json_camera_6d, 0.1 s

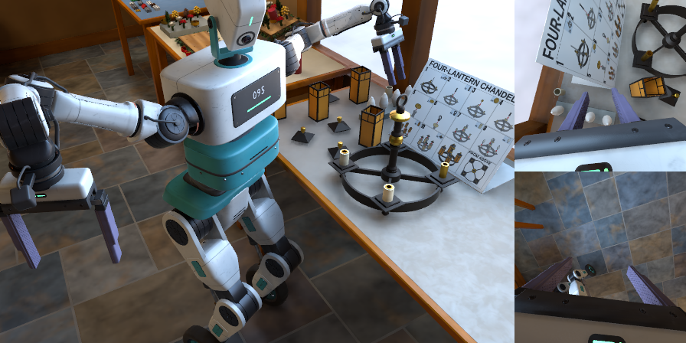R -309 143 778, 5 81 59, -100 6 0, 128. L 499 -331 1645, 32 90 31, -70 44 -56, 53. Base. Camera 1701, -5 -81 -59
{"right": {"position": [-0.309, 0.143, 0.778], "rotation": [0.035, 0.586, -0.809, -0.998, 0.063, 0.003], "gripper": 0.128}, "left": {"position": [0.499, -0.331, 1.645], "rotation": [0.641, 0.037, -0.767, -0.699, 0.441, -0.563], "gripper": 0.053}, "base": [0.000, 0.000, 0.000]}

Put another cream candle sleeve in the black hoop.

{"right": {"position": [-0.309, 0.143, 0.778], "rotation": [0.035, 0.586, -0.809, -0.998, 0.062, 0.002], "gripper": 0.128}, "left": {"position": [0.542, -0.352, 1.688], "rotation": [0.713, -0.012, -0.701, -0.605, 0.494, -0.624], "gripper": 0.053}, "base": [0.000, 0.000, 0.000]}
